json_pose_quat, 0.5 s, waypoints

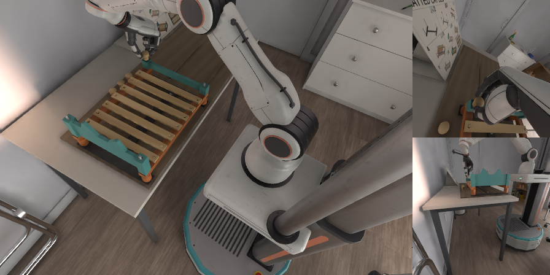R 721 -171 939, 1 1 -100, -24 -97 -1, 23, tips 21 43 176, 34 87 178, 9 88 177, -14 58 83, -30 58 75. Base. Camera 81 421 1617, 24 -48 -84, -83 -55 8
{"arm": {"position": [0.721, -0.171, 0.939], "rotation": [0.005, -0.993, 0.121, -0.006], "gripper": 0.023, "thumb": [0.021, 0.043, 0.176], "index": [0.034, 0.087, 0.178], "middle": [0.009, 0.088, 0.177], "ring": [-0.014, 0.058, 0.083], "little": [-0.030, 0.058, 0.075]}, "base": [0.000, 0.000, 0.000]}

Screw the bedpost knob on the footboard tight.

{"arm": {"position": [0.722, -0.172, 0.940], "rotation": [0.005, -0.942, 0.335, 0.001], "gripper": 0.026, "thumb": [0.020, 0.042, 0.176], "index": [0.034, 0.088, 0.178], "middle": [0.009, 0.091, 0.178]}}
